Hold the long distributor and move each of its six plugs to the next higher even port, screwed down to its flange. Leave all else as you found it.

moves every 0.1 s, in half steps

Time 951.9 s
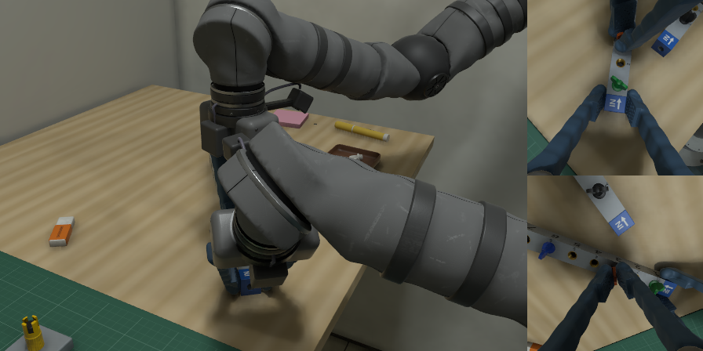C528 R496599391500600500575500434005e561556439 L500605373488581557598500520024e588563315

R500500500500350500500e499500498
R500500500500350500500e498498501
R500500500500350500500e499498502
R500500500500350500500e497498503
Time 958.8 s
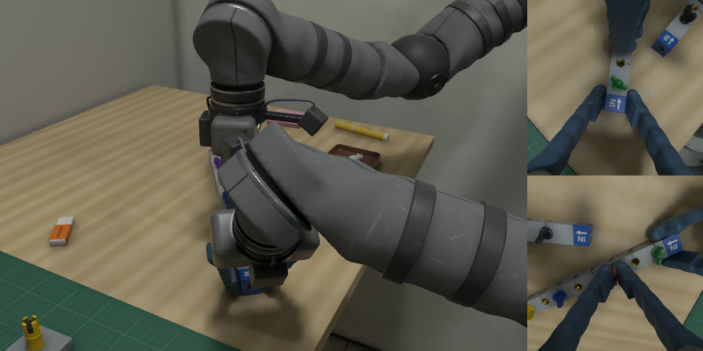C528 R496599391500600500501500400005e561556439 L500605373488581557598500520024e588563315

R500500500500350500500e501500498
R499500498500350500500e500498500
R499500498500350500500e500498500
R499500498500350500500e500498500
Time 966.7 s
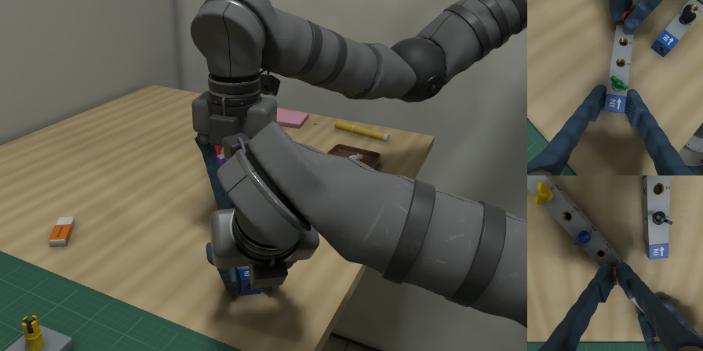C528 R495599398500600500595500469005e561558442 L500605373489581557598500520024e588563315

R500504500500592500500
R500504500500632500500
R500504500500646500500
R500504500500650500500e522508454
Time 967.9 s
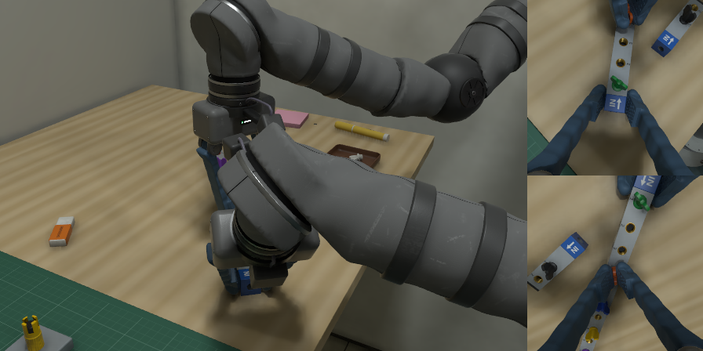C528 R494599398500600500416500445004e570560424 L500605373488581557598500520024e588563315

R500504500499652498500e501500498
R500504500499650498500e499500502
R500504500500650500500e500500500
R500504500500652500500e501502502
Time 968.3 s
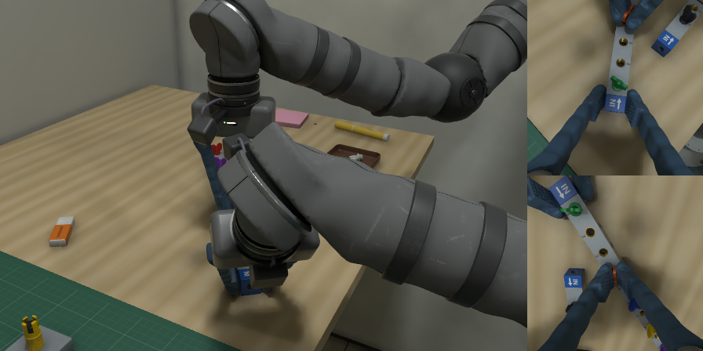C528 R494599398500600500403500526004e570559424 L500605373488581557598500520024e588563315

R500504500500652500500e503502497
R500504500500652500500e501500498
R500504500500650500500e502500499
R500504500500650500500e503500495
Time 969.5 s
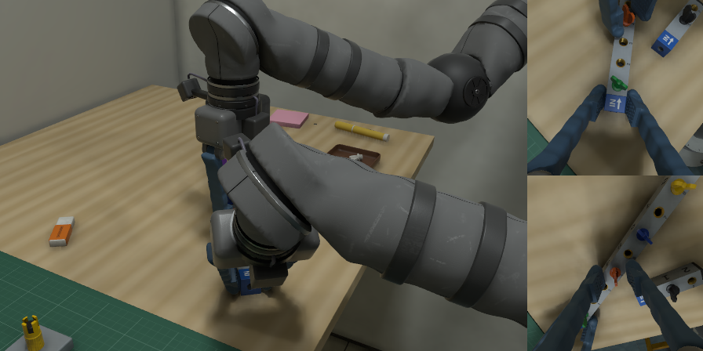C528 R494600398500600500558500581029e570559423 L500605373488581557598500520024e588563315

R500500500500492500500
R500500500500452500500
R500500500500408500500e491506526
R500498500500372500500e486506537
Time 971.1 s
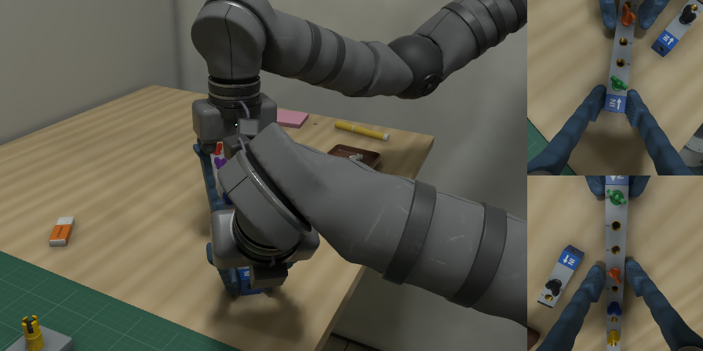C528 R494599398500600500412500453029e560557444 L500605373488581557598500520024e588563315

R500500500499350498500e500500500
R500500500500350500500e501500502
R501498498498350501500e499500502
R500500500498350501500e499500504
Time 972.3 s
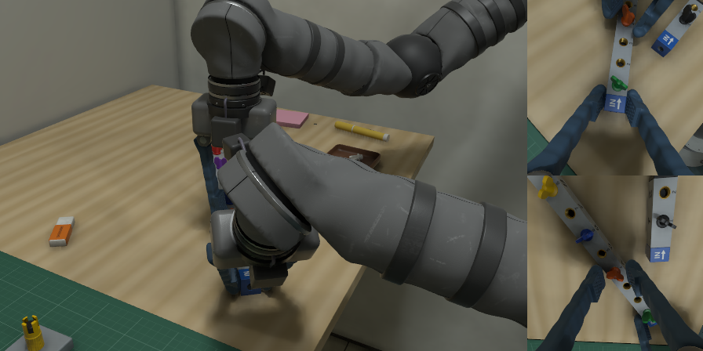C528 R494599398500600500599500486029e560557445 L500605373488581557598500520024e588563315

R500500500500358500500e497498505
R500500500500396500500e497496505
hold
hold
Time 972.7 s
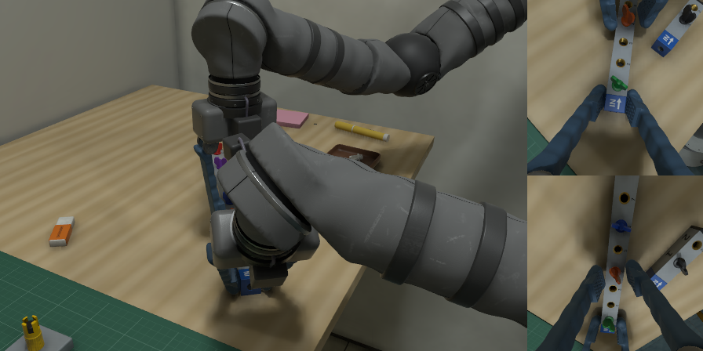C528 R494599398500600500587500549029e560557445 L500605373488581557598500520024e588563315

R500500500500494500471
hold
hold
hold
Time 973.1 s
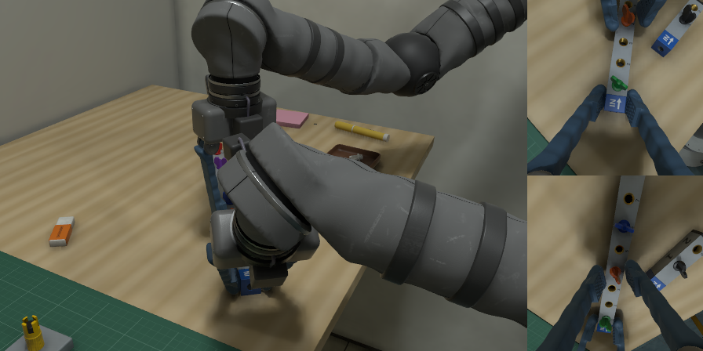C528 R494599398500600500586500551018e560557445 L500605373488581557598500520024e588563315

hold
hold
hold
hold
R500500500500546500500
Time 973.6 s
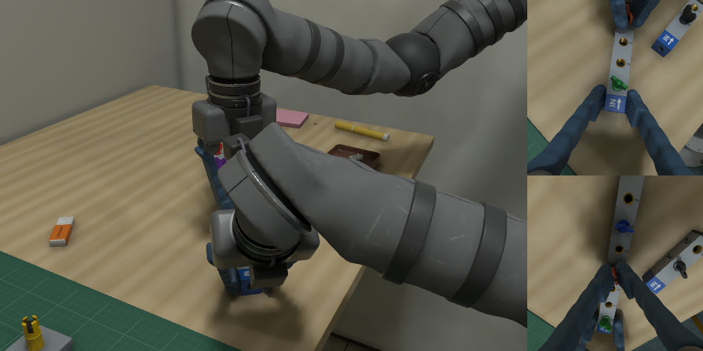C528 R495599398500600500586500551005e560557445 L500605373488581557598500520024e588563315

R500500500500594500500
R500500500500632500500
R500500500500646500500
R500500500500648500500
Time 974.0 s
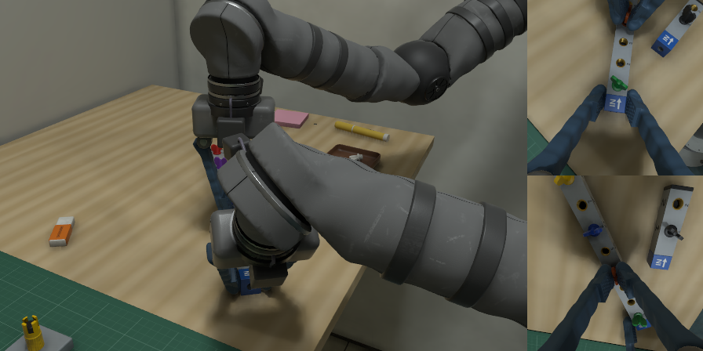C528 R494599398500600500599500484005e562559440 L500605373488581558598500520024e588563315

R500500500500650500500
R500500500500650500500e521506457
R500500500500650500500
R500500500500650500500
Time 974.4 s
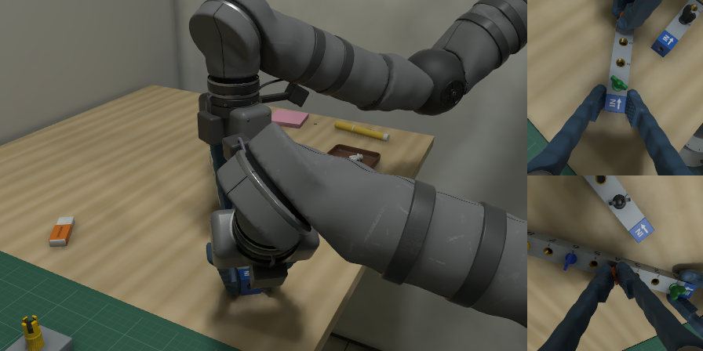C528 R494599398500600500554500416005e566560433 L500605373488581558598500520024e588563315

R500500500500650500500
R500500500502648499500e520496455
R500500500502648499500e514496463
R500500500502648499500e509496479
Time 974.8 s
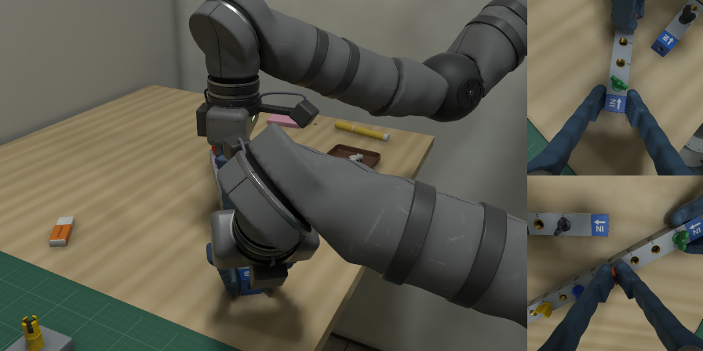C528 R494600398500600500474500403005e569560425 L500605373488581558598500520024e588563315

R500500500500650500500e504500491
R500500500500650500500e503500495
R500500500500650500500e500500500
R500500500500650500500e499500502
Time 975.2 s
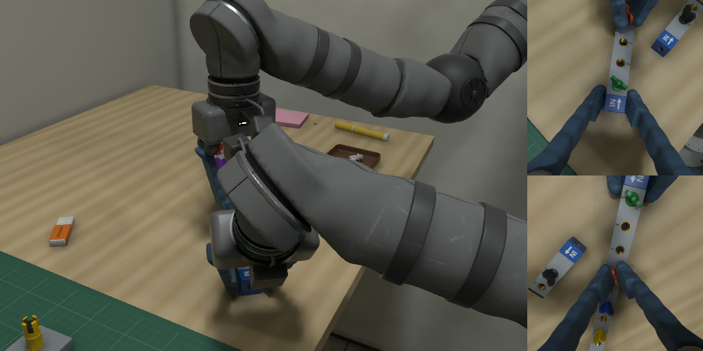C528 R495600398500600500411500455005e570560424 L500605373489581558598500520024e588563315

R500500500500650500500e500500500
R500500500500650500500e499500502
R500500500500650500500e501498496
R500500500500650500500e499498498
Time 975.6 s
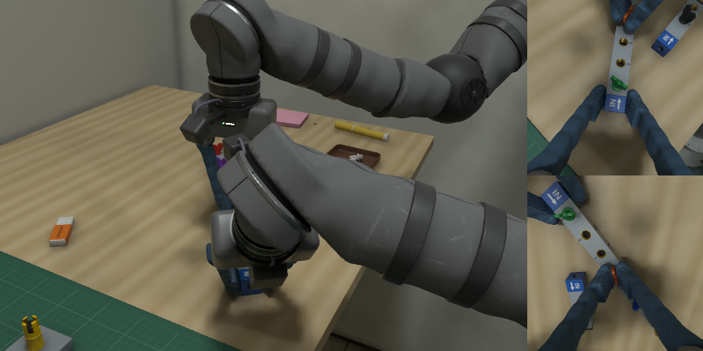C528 R495600398500600500407500536005e570560424 L500605373488581558598500520024e588563315

R499500498500650500500e499498498
R499500498500650500500e501498498
R500500500500650500500e498498501
R500500500500650500500e502498493
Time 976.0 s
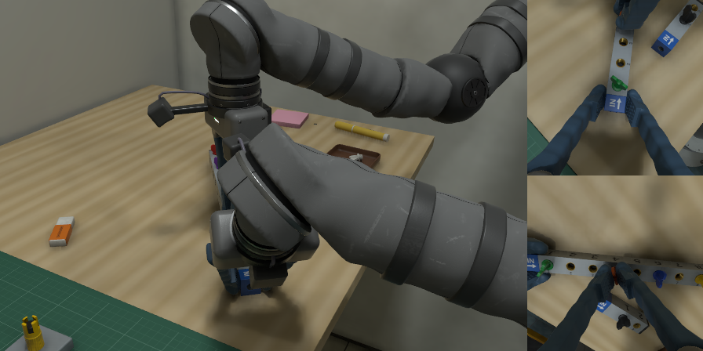C528 R495600398500600500464500593005e570559424 L500605373488581558598500520024e588563315

R500500500500650500500e501500498
R500500500500650500500e503498495
R500500500500642500523e500500500
R500500500500604500500
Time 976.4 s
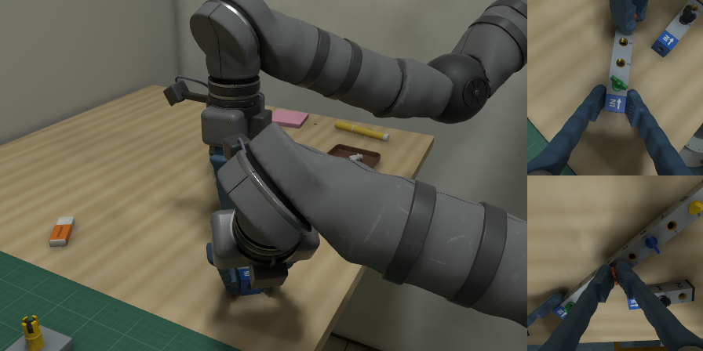C528 R495600398500600500543500590005e570559423 L500605373488581558598500520024e588563315

hold
R500500500500522500500
hold
hold
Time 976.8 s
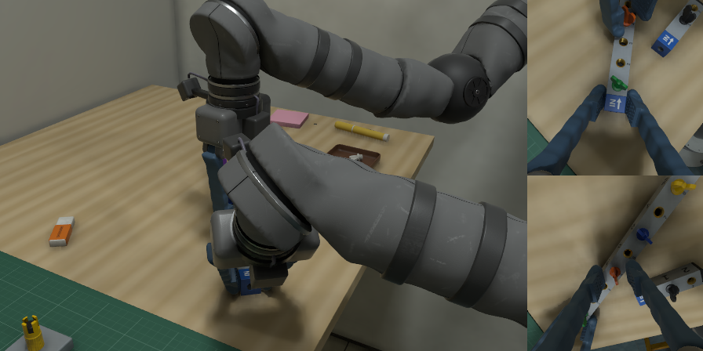C528 R495600398500600500558500582029e570559423 L500605373488581558598500520024e588563315

R500500500500492500500
R500500500500454500500e492504517
R500500500500408500500e488506530
R500500500500372500500e483506542
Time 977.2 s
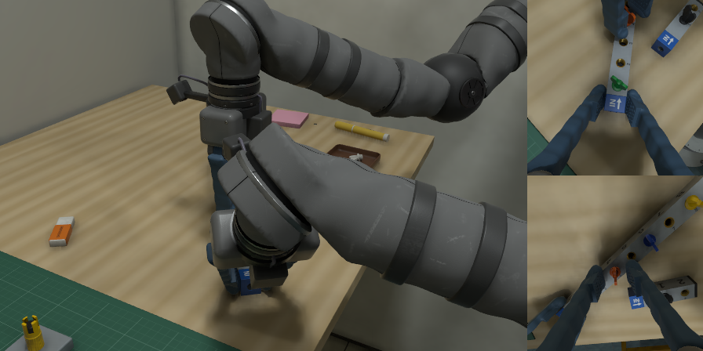C528 R495600398500600500532500595029e570560425 L500605373488581558598500520024e588563315

R500500500500356500500e480504545
R500500500499352498500e478502548
R500500500499352498500e478498548
R500500500499350498500e478496548
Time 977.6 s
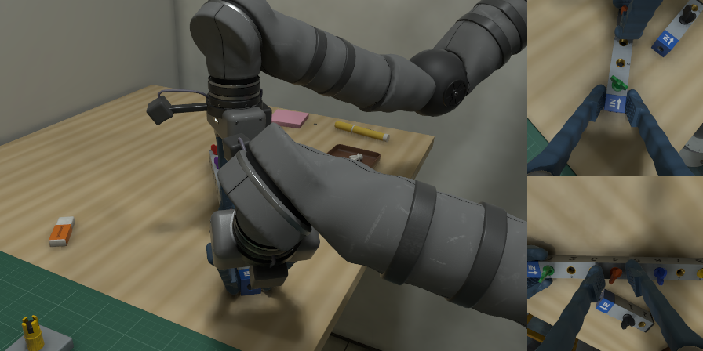C528 R494600398500600501452499588029e566560432 L500605373488581558598500520024e588563315

R500500500498350499500e478494548
R501500502498350499500e478492548
R501500502498350499500e478490546
R500500500500350500500e477486544
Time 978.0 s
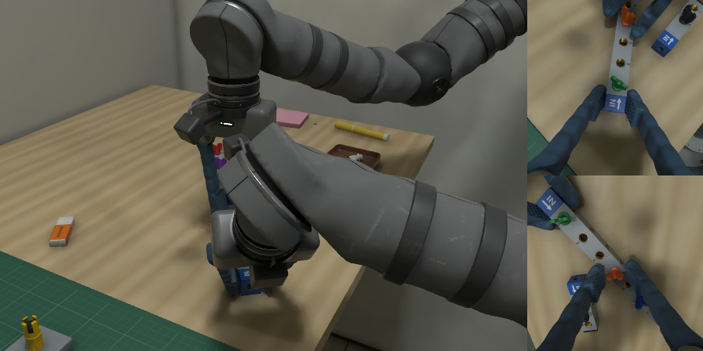C528 R494600398500600500403500523029e563559440 L500605373488581558598500520024e588563315

R500500500500350500500e481488535
R500500500500352500500e490492522
R500500500499352498500e496496509
R500500500499352498500e499500502
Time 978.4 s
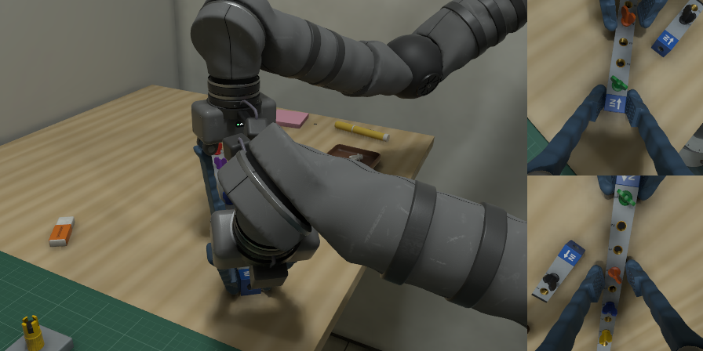C528 R494600398500600500417500444029e560557444 L500605373488581558598500520024e588563315

R500500500499350498500e502502499
R500500500498350501500e502502499
R500500500498350501500e501502504
R500500500500350500500e499500504
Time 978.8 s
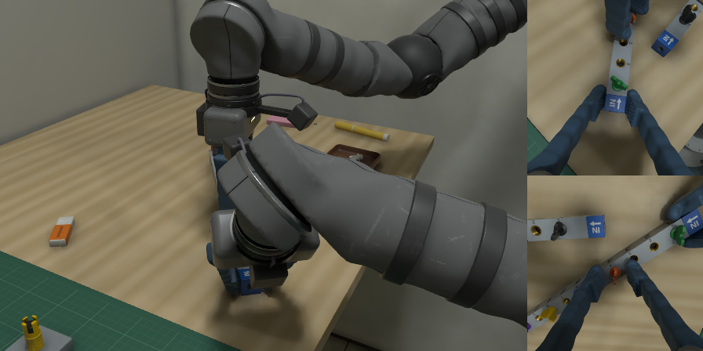C528 R494600398500600500487500401029e560557444 L500605373488581558598500520024e588563315

R500500500500350500500e499498502
R500498500500350500500e500500500
R500500500500350500500e502502499
R500500500500350500500e502502499
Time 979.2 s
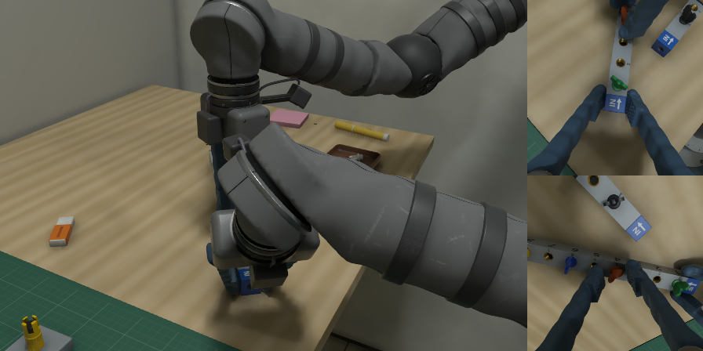C528 R494599398500600500565500424029e560557444 L500605373488581558598500520024e588563315

R500500500500350500500e502502499
R500500500500350500500e501500502
R500500500500350500500e499500502
R500500500500350500500e499498502
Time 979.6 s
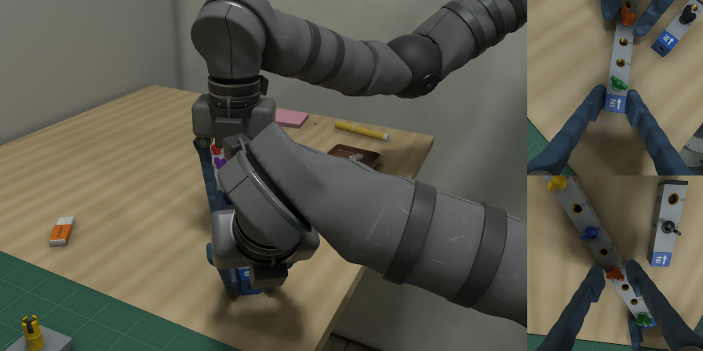C528 R494600398500600500600500497029e560557444 L500605373488581558598500520024e588563315

R500500500500358500500e494496510
R500500500500396500500e494494510
hold
R501500502500478500500
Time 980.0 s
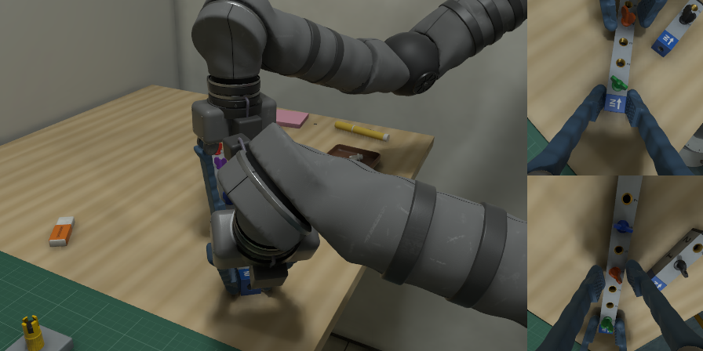C528 R494600398500600500587500550029e560557446 L500605373488581558598500520024e588563315

R500500500499494498471
hold
R500500500
hold
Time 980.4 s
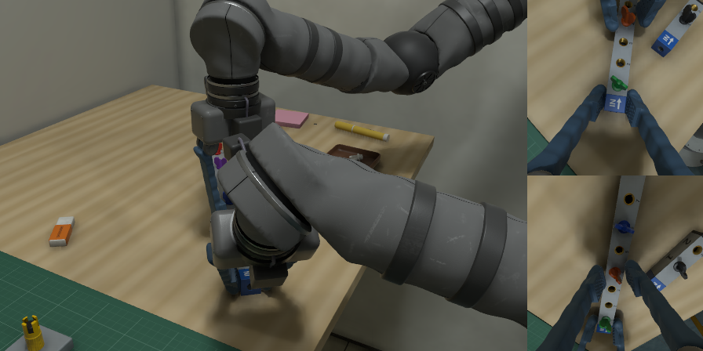C528 R494600398500600500586500551018e559556446 L500605373488581558598500520024e588563315

hold
hold
hold
hold
R500498500501546502500
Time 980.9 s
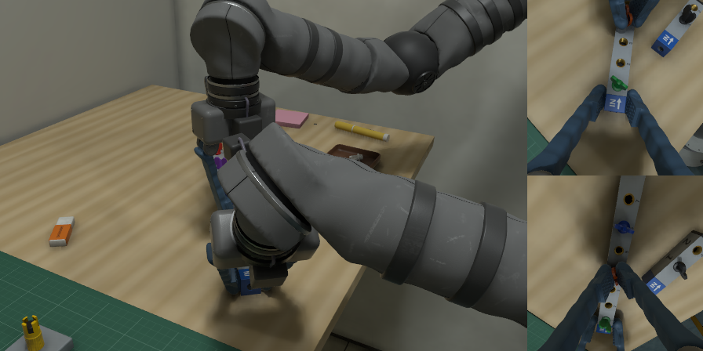C528 R495600398500600500586500551005e559556446 L500605373488581558598500520024e588563315

R500498500501594502500
R500498500500632500500
R500500500500646500500
R500500500500648500500
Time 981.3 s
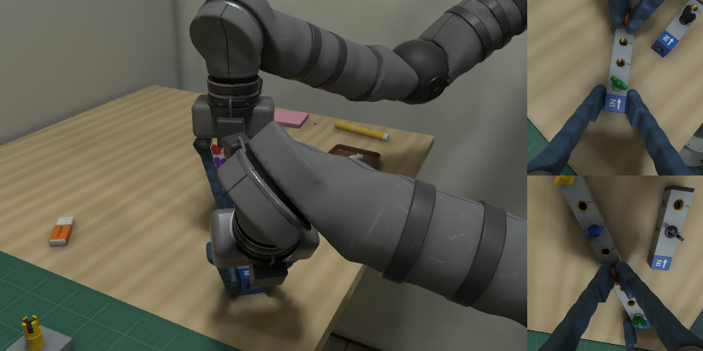C528 R494600398500600500599500484005e562558441 L500605373488581557598500520024e588563315

R500500500502650499500
R500500500502650499500
R500498500502650499500e520504455
R500498500501648502500e521502457
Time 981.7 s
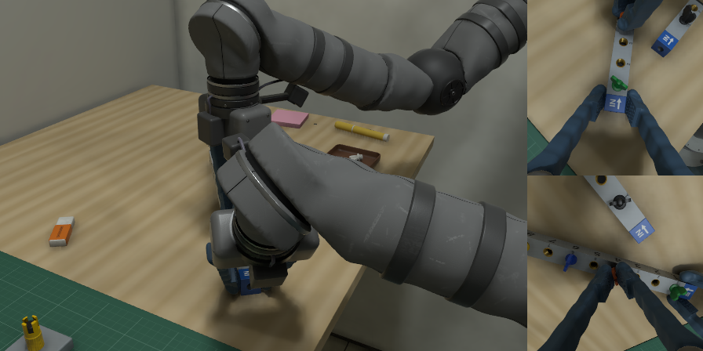C528 R495600398500600500554500416005e566560433 L500605373489581558598500520024e588563315

R500498500501648502500e519500457
R500500500500648500500e518496455
R500500500502650499500e517494456
R500500500502650499500e511494472
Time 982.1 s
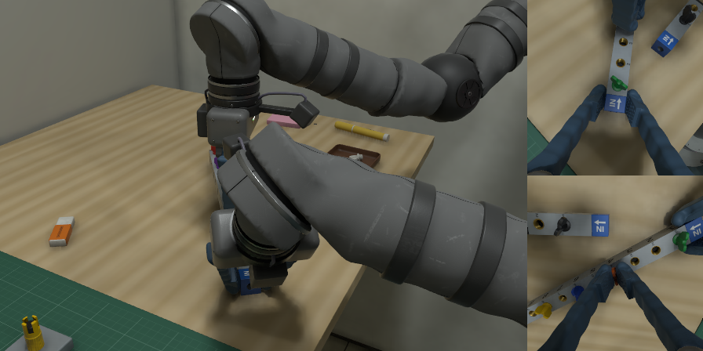C528 R495600398500600500474500403005e569560426 L500605373488581557598500520024e588563315

R500500500502650499500e505496482
R500498500500650500500e502498493
R500498500500650500500e499498498
R500498500500650500500e498500501
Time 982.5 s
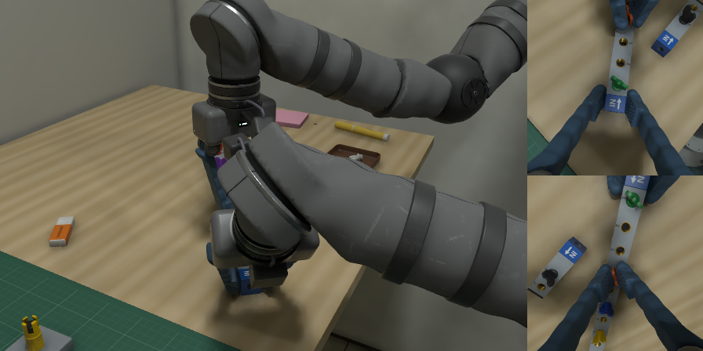C528 R495600398500600500411500454005e570560424 L500605373488581557598500520024e588563315

R500500500500650500500e497498503
R500500500500650500500e497500503
R500500500500650500500e499498498
R500498500500650500500e498498501
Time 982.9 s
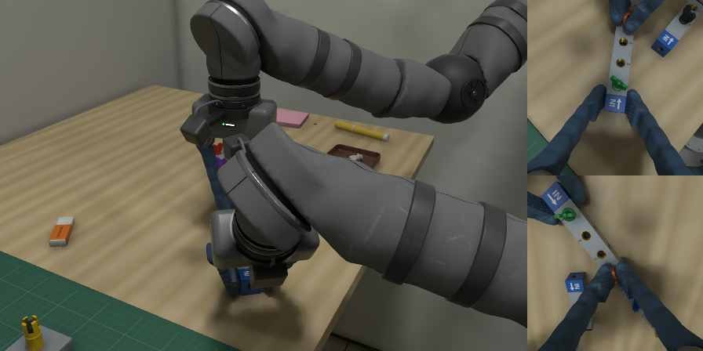C528 R495600398500600500406500535005e570560424 L500605373488581558598500520024e588563315

R500498500500650500500e501498496
R500498500500650500500e500498500
R500498500500650500500e497500503
R500500500500650500500e501498496
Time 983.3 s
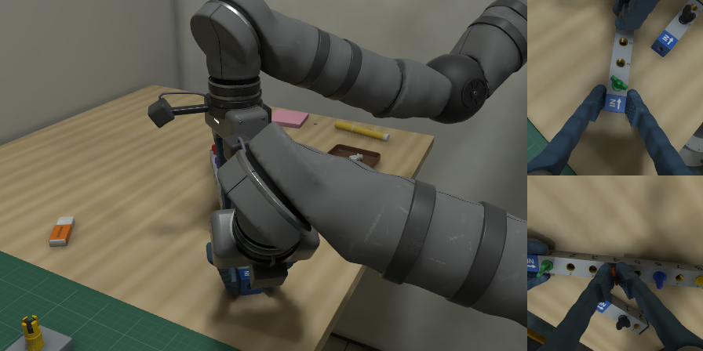C528 R495600398500600500464500593005e570560424 L500605373489581557598500520024e588563315

R500500500500650500500e501498496
R500500500500650500500e504498491
R500498500500642500523e500500500
R500498500500604500500e499500504
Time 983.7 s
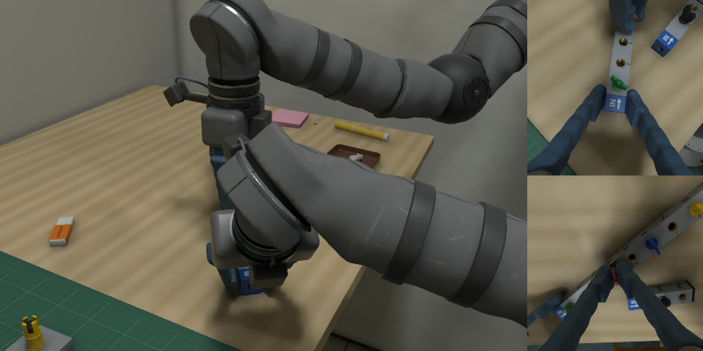C528 R495600398500600500543500590005e570559423 L500605373489581558598500520024e588563315

hold
R500498500500522500500
hold
hold
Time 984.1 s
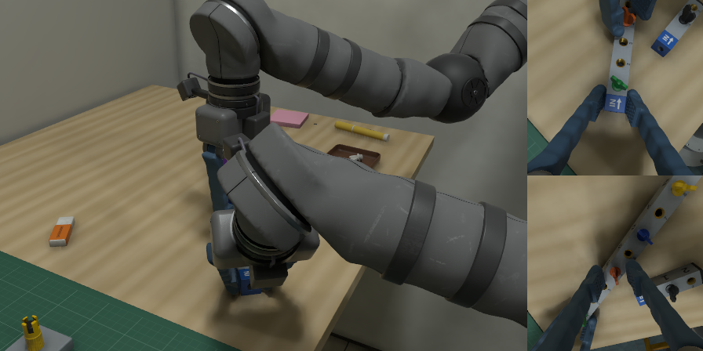C528 R495600398500600500557500582029e570559424 L500605373489581558598500520024e588563315

R500502500500492500500
R500502500500454500500
R500502500500408500500e489504526
R500500500500372500500e484506540
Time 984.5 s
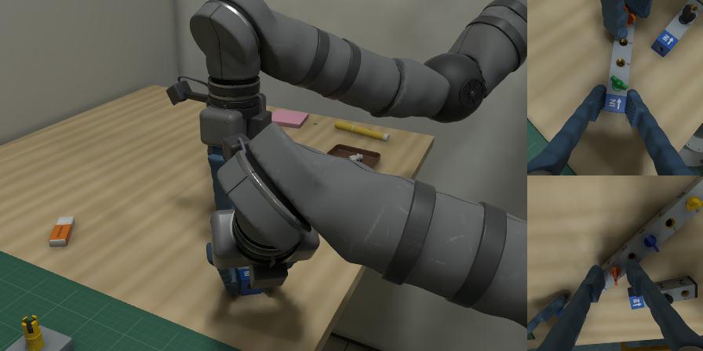C528 R495600398500600500532500595029e570560425 L500605373489581558598500520024e588563315

R500500500500356500500e480504547
R500500500499352498500e478500548
R500500500499350498500e478498548
R500500500499350498500e476496548
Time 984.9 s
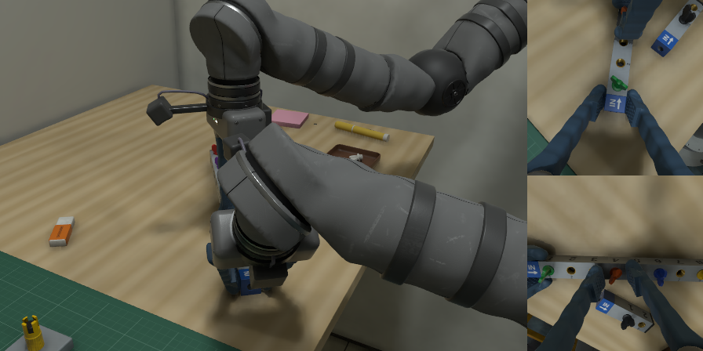C528 R494600398500600501452499588029e566560432 L500605373489581558598500520024e588563315

R500500500498350499500e478494548
R500500500498350499500e478492548
R501500502499350498500e478490546
R501500502500352500500e477486544
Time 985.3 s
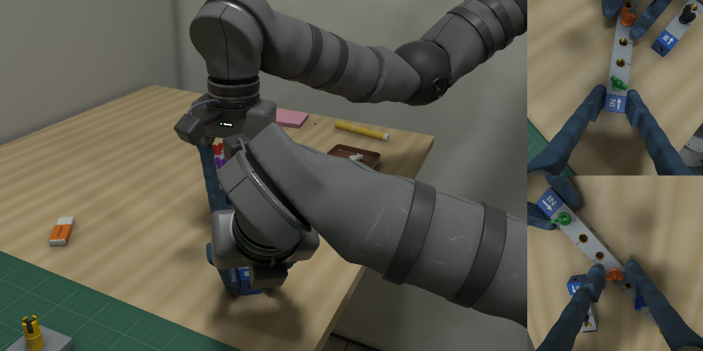C528 R494600398500600500403500522029e563559440 L500605373489581558598500520024e588563315

R501500502500352500500e484490532
R500500500498352499500e491494519
R500498500498350499500e497498505
R500500500500350500500e500500500
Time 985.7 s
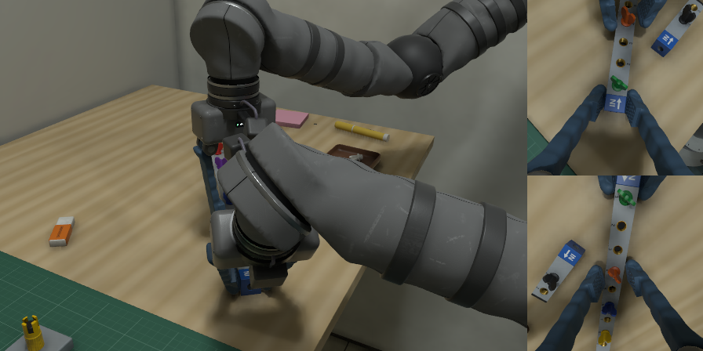C528 R494600398500600500418500443029e561557444 L500605373489581558598500520024e588563315

R500500500500350500500e501500502
R499500498500350500500e499500502
R500500500500350500500e499500502
R500500500500350500500e500500500
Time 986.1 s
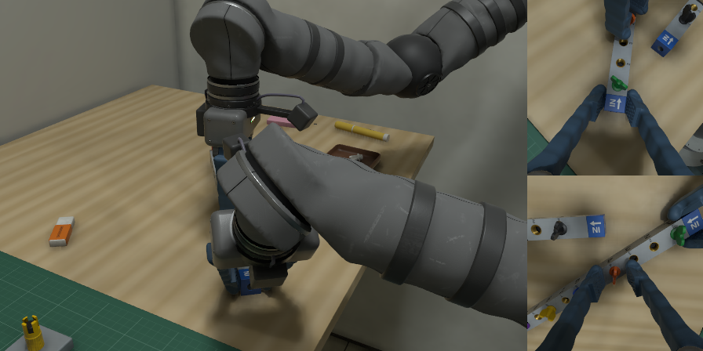C528 R494600398500600500487500401029e560557444 L500605373489581558598500520024e588563315

R500500500500350500500e502502499
R500500500500350500500e501502498
R500500500500350500500e501502498
R502500499500350500500e499500502
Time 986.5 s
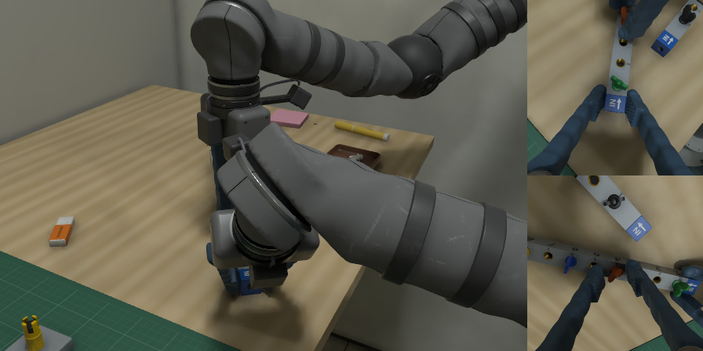C528 R494600398500600500565500424029e561557444 L500605373489581558598500520024e588563315

R500500500500350500500e499498502
R500500500500350500500e499498502
R500500500499350498500e500498500
R500500500499350498500e499500498
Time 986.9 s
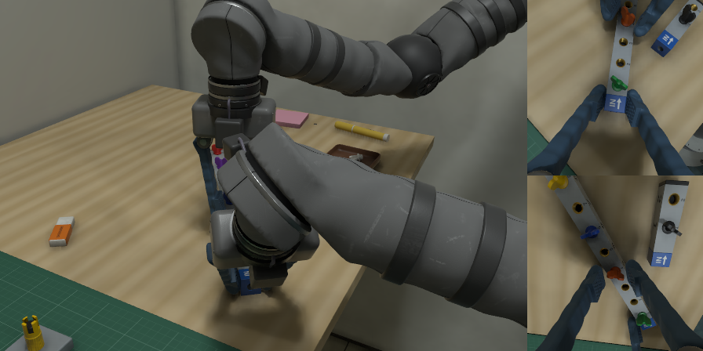C528 R494600398500600500600500498029e560557444 L500605373489581558598500520024e588563315

R500500500500358500500e500500500
R500500500500396500500
hold
R500500500500478500500
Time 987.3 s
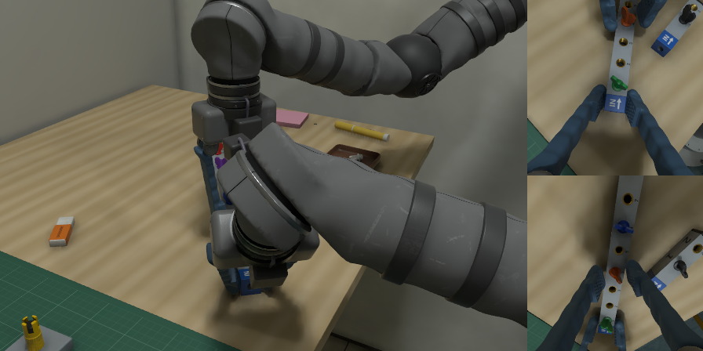C528 R494600398500600500586500550029e560557445 L500605373489581558598500520024e588563315

R500500500500494500471
hold
hold
hold
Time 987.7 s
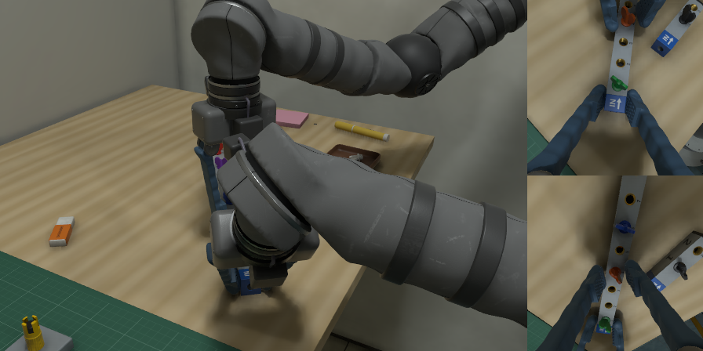C528 R494600398500600500586500552018e560557445 L500605373489581558598500520024e588563315

hold
hold
hold
hold
R500498500500546500500
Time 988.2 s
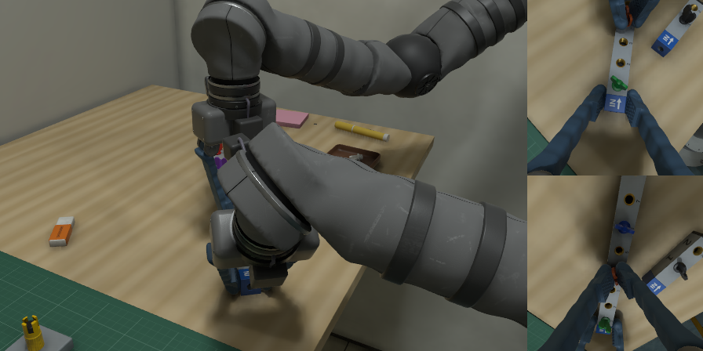C528 R494600398500600500586500551005e560557445 L500605373488581557598500520024e588563315

R500498500500592500500
R499498498500632500500
R499498498500646500500
R500498500500650500500
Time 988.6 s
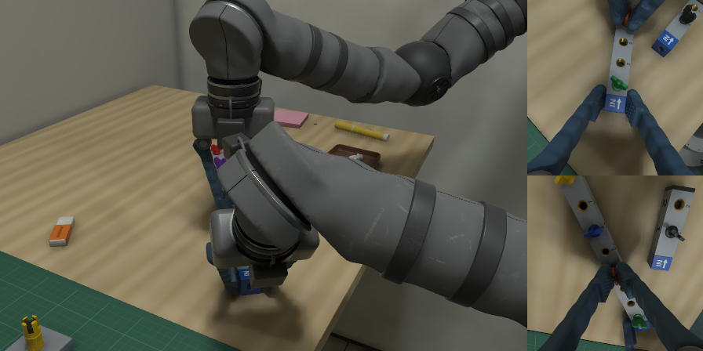C528 R494600398500600500599500485005e563559440 L500605373488581557598500520024e588563315

R500500500500650500500
R500498500500650500500
R500498500500648500500
R500498500502648499500e520500455
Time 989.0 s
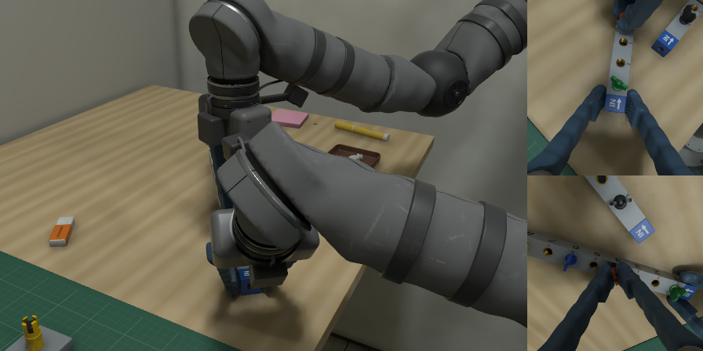C528 R495600398500600499555499417005e567560432 L500605373488581557598500520024e588563315

R500498500502650499500e518498455
R500498500502650499500e517494458
R500500500500650500500e511496472
R500498500500650500500e508498483
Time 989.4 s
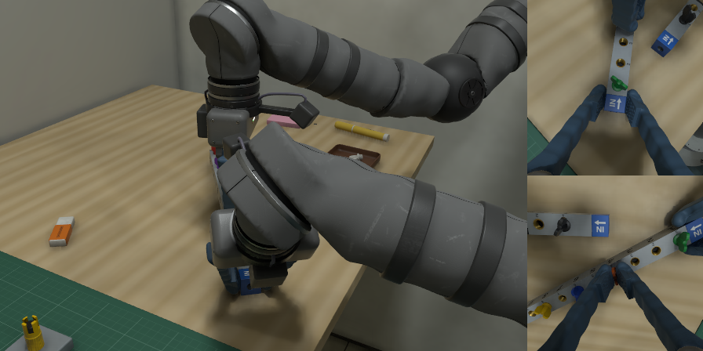C528 R495600398500600499475500403005e570560425 L500605373488581557598500520024e588563315

R500500500502650499500e502498493
R500498500502650499500e499498498
R499498498502650499500e498498501
R500498500500650500500e499500502
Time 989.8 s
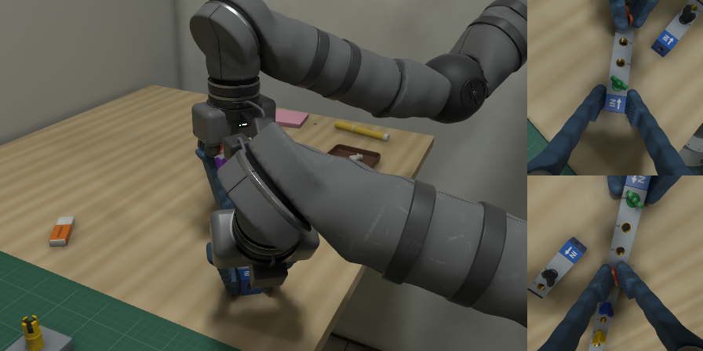C528 R495600398500600500411500454005e570560424 L500605373489581557598500520024e588563315

R500498500500650500500e499500502
R500498500500648500500e499498498
R500498500500650500500e498498501
R500498500500650500500e499498496
